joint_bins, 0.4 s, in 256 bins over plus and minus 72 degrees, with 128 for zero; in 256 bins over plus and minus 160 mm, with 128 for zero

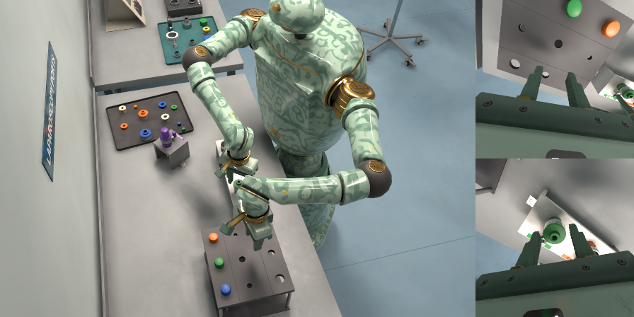R joints 110 -13 -109 77 -99 85 -146, 416 131 136, -1 0 -100, 46 -89 0, 47. L joints 110 56 -95 86 134 -116 -124, 538 362 231, 0 0 -100, -23 -97 0, 40. Torso joints 285. Base. Camera 920 810 1254, -38 -52 -76, -80 59 0

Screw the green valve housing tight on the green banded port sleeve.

128 129 128 129 127 127 130 100 128 128 128 128 128 128 128 92 128 128 128 128
